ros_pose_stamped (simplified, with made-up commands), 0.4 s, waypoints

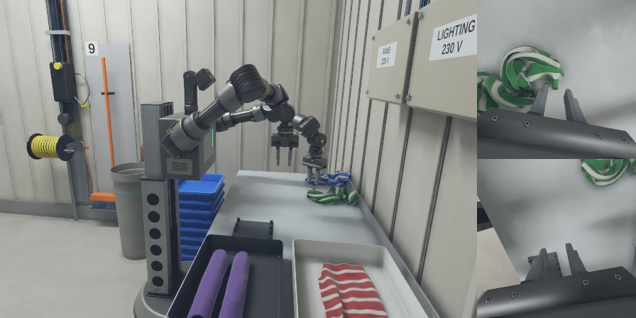R 491 -148 222, 0 0 -100, 100 1 0, 36. L 643 67 81, 0 0 -100, -78 63 0, 31. Base. Camera 468 -1401 558, -13 96 -25, 99 14 1
right_pose: {position: {x: 0.4907, y: -0.1476, z: 0.2221}, orientation: {x: 0.705, y: 0.709, z: -0.001, w: 0.000}}
right_gripper: {position: 0.0358}
left_pose: {position: {x: 0.6431, y: 0.0672, z: 0.0805}, orientation: {x: 0.430, y: -0.903, z: -0.001, w: 0.002}}
left_gripper: {position: 0.0307}
base: {forward: 0.0000, left: 0.0000, turn_left: 0.000}

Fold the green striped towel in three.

right_pose: {position: {x: 0.4907, y: -0.1475, z: 0.2220}, orientation: {x: 0.705, y: 0.709, z: -0.001, w: 0.000}}
left_pose: {position: {x: 0.6446, y: 0.0661, z: 0.0296}, orientation: {x: 0.417, y: -0.909, z: 0.000, w: -0.001}}
